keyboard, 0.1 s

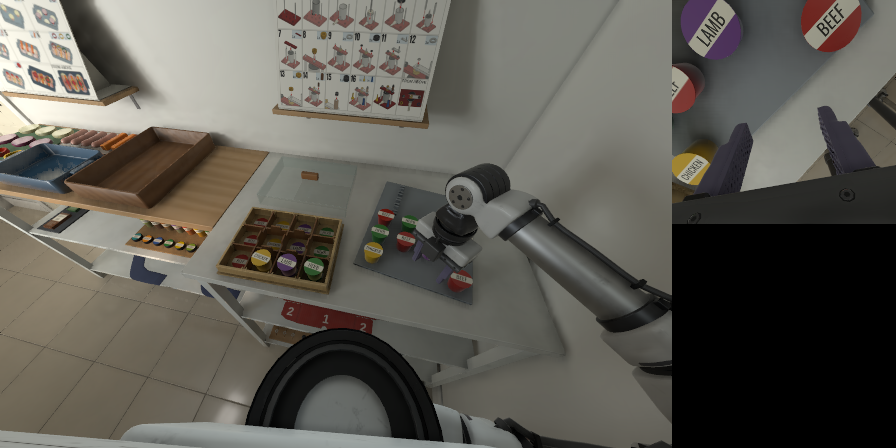R 210 444 258, 0 100 0, 56 0 -83, 58. Base. Camera 534, 0 76 65, 100 0 0

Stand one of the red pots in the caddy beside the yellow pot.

> d21 s1
